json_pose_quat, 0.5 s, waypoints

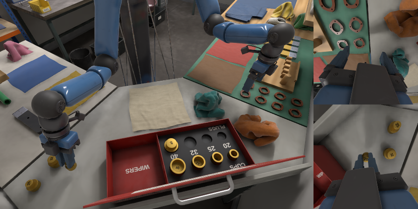R 425 -673 81, 21 -27 -94, -80 -60 0, 18. L 630 100 106, 0 0 -100, 0 -100 0, 94. Base. Camera 782 -570 625, -50 40 -77, 64 77 -2
{"right": {"position": [0.425, -0.673, 0.081], "rotation": [0.078, 0.882, -0.439, 0.156], "gripper": 0.018}, "left": {"position": [0.630, 0.100, 0.106], "rotation": [0.000, -1.000, 0.000, 0.000], "gripper": 0.094}, "base": [0.000, 0.000, 0.000]}

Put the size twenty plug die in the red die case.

{"right": {"position": [0.477, -0.578, 0.151], "rotation": [0.068, 0.911, -0.374, 0.162], "gripper": 0.001}, "left": {"position": [0.630, 0.101, 0.106]}}
